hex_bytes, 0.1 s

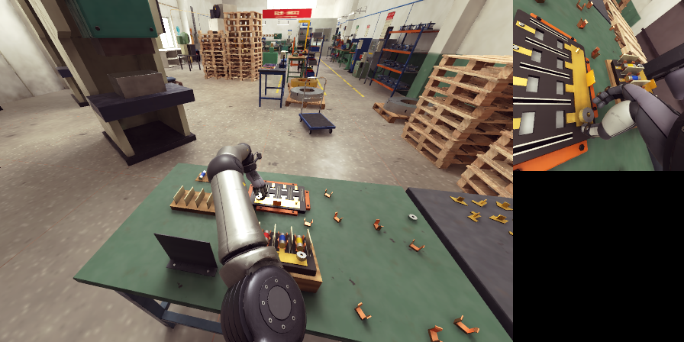R 11 550 538, 0 100 0, 58 0 -81, 40, tips 11 13 105, 20 66 105, 6 66 105, -8 34 54. Base. Head -80 38. Camera 1456, 0 62 79, 100 0 0

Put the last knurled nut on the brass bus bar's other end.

8058007F5800800800809800800800800800800800800800800800800800800800800800
